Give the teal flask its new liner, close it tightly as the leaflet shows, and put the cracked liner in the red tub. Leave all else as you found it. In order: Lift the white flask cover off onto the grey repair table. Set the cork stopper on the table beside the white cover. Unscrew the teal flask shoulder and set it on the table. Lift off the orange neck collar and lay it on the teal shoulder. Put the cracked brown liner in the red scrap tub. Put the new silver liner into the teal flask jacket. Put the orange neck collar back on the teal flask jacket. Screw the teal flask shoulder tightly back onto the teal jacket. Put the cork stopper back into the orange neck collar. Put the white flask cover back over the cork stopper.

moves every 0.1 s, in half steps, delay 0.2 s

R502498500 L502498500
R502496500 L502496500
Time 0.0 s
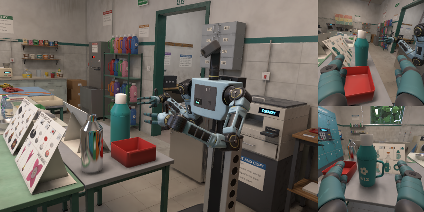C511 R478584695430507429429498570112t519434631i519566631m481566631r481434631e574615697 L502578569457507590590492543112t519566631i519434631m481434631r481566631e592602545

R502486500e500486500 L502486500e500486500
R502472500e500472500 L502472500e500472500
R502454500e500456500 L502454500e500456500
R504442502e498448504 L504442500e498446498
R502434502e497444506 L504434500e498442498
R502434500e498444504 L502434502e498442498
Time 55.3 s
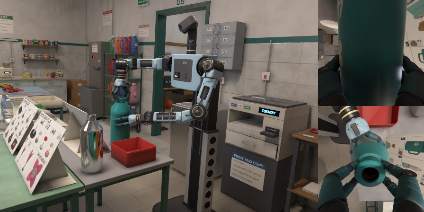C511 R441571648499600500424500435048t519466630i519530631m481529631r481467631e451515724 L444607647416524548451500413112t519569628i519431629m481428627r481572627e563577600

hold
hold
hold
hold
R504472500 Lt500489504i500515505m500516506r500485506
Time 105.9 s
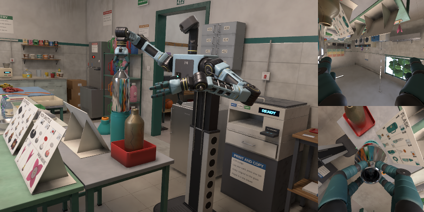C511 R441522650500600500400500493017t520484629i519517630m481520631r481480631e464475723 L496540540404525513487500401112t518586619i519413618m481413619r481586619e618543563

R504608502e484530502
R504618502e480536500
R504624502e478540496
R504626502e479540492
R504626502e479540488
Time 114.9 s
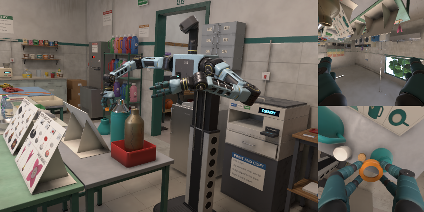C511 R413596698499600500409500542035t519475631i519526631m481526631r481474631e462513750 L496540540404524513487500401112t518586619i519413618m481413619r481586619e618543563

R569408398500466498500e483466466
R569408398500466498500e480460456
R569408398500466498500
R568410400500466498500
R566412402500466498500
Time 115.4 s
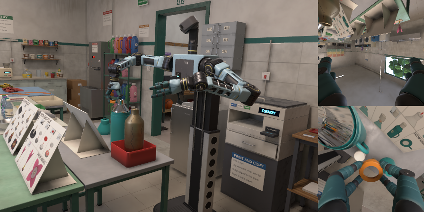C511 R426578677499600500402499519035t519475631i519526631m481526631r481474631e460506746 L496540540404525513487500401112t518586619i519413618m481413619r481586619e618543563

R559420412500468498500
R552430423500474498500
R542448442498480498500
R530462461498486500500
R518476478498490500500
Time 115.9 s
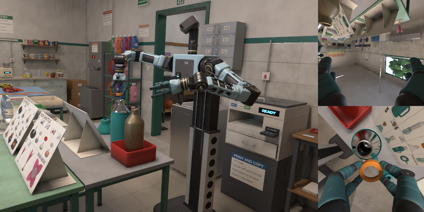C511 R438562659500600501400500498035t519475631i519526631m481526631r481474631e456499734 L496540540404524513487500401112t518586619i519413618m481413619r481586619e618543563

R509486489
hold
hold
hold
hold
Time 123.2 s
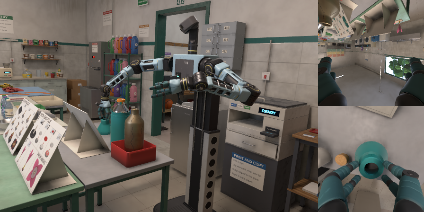C511 R402621715500600500419501559047t519468631i519531631m481531631r481469631e459521743 L496540540404525513487500401112t518586619i519413618m481413619r481586619e618543563

R502526500500500500500m500503501r500496501
Rr500498500
Rm500501500r500499500
Rm500499500
Rr500501500
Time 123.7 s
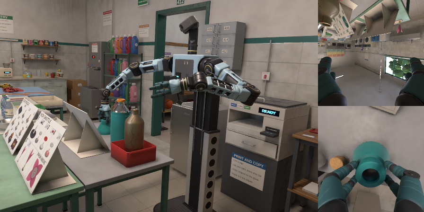C511 R402627715501600500419501559056t519464631i519536631m481537631r481463631e458525740 L495540540404525513487500401112t518586619i519413618m481413619r481586619e618543563

hold
Rt500505500i500495500m500495500r500505500 L500500504
L494504523500502500500
R502500500t500505500m500495500r500505500 L487510549500504500500
Rt500501500i500499500m500498500r500501500 L478520582500508500500
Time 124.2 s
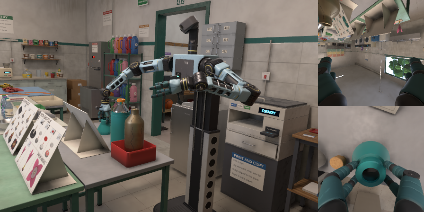C511 R402626715500600500419500559052t519466631i519534631m481535631r481465631e458525740 L496540540404525513487500401112t518586619i519413618m481413619r481586619e618543563

R502498502t500510499i500484498m500484497r500515498 L471526610500510500500e499482490
Rt500519496i500470492m500470491r500529492 L465530627500512500500e492470479
Rt500525492i500461486m500461485r500538486 L462532635500512500500
L462534637500512500500
Ri500463486 L464534639500514500500e457522486
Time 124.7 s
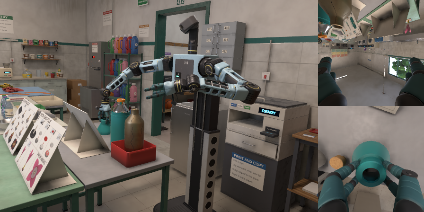C511 R402626715500600500419500559047t519469631i519531631m481532631r481468631e458525740 L489545559405525518482500402112t518586619i519413618m481413619r481586619e618541561

Rt499523493 L464534639500514500500e444582514
R502494500i500463485 L462532641500514502500
R502476500 L460530641500512502500
R504452496500498500500 L460530641500512500500
R509422487500488500500 L460530641500512500500
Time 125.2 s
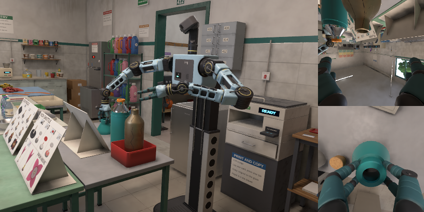C511 R402626715500600500419500559046t519470630i519531631m481532631r481469631e458525740 L481552586406525526474500404112t518586619i519413618m481413619r481586619e609548560

R519398476500478500500e512446537 L460532641500514500500e420590578
R526382464500466500500 L460534639500514500500
R531374455500460500500 L462540635500514500500
R533372451500454498500 L465556627500514500500
R534370447500452498500 L468574617500514500500
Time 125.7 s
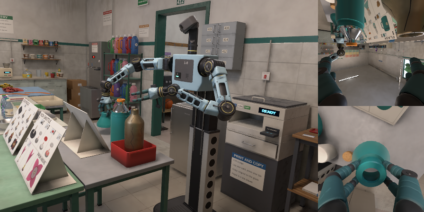C511 R404609711499600500412500548046t519470630i519531631m481532631r481469631e460517747 L472559614409524533466500406112t518586619i519413618m481413619r481586619e594568575

R534370445500452498500 L474598594500514498500
R534370445500452498500 L483618571500516498500e480510520
R534370445502452498500 L492630539500514498500
R534372445502450498500 L500632518500512500500
R534372445500450498500 L504620502498510500500
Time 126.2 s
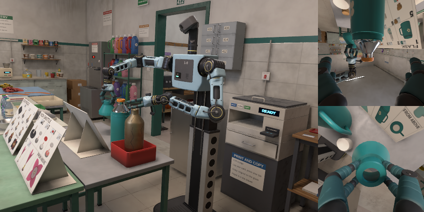C511 R410583701499600499402500517046t519470630i519531631m481532631r481469631e464510753 L465577635413524542457500410112t518586619i519413618m481413619r481586619e585576586

R534372445500450498500e494462483 L504602496498508500500
R536374443500450498500e490460477 L503574494
R538380442500450498500e489458471 L502552496500504498500
R543394436500452498500e486460464 L502528496
R545410430500452500500 L504512498
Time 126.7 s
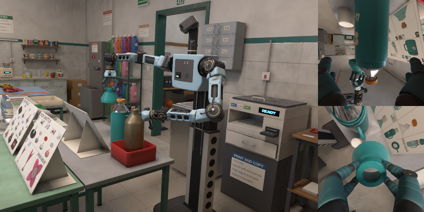C511 R417558690500600500401500483046t519470630i519531631m481532631r481469631e464504752 L465598636415524547451500413112t518586619i519413618m481413619r481586619e581573580

R550430423502450500500
R553450413500450500500
R560474404500450498500
R563492398500452498500
R565508394500454500500e479480430
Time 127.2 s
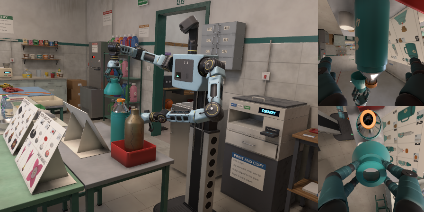C511 R426543675500600500413500451046t519470630i519531631m481532631r481469631e461496744 L465601636416524548450500413112t518586619i519413618m481413619r481586619e580571578

R565518396500458500500e481482426
R560520408498462500500
R550518425498468500500
R536512445498476500500
R524508464498484500500
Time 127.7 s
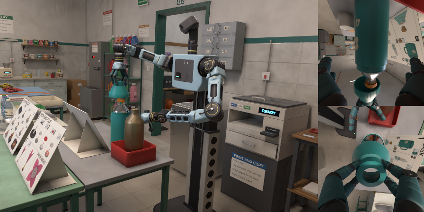C511 R438545655500600501432501427046t519470630i519531631m481532631r481469631e457493730 L465601636416524548450500413112t518586619i519413618m481413619r481586619e580572578

R514504481
R509502491
hold
hold
hold
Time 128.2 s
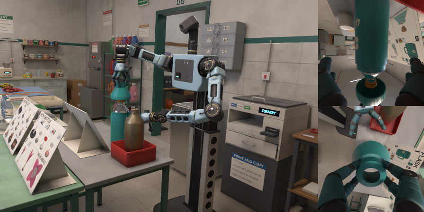C511 R442547649500600500439500421046t519470630i519531631m481532631r481469631e456492724 L465601636416524548450500413112t518586619i519413618m481413619r481586619e580572578

R502518502 L483504512500498500500t500499500i500501500m500501500r500499500
R502540502 L463510526500496500500t500496503i500507504m500506504r500493504
R502568502 L444516539500494500500t500498501i500503502m500503502r500498501
R502584502 L433520543498494500500t500494503i500508505m500508505r500492505
R504582502e492526495 L431520543t500500499i500499500m500500499r500501500
R504572502e494520495 L434518540t500501499m500499499r500502499
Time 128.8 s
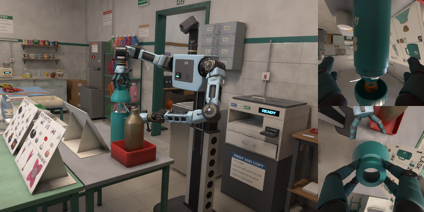C511 R442552649500600500439500421046t519470630i519531631m481532631r481469631e455494724 L460602639415524547452500412112t518583621i519417621m481417621r481582621e576574582

R506556501 L440516534i500497498
R506544501 L449514529
R504536500 L466508521
R504532500
R504520500 L496500504
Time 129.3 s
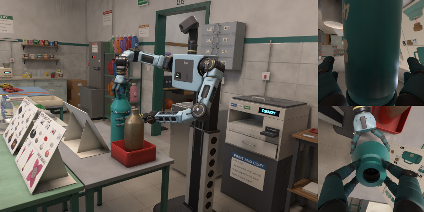C511 R442566649500600500439500421046t519470630i519531631m481532631r481469631e454499723 L447606646414524545453500412112t518582621i519417621m481417621r481583621e562575591

R504510500i501463485m501463486r501537486
Ri501463485m501463486r501537486
Ri501463485m501463486r501536486
Ri501463485m501463486r501536486
Ri501463485m501463486r501536486
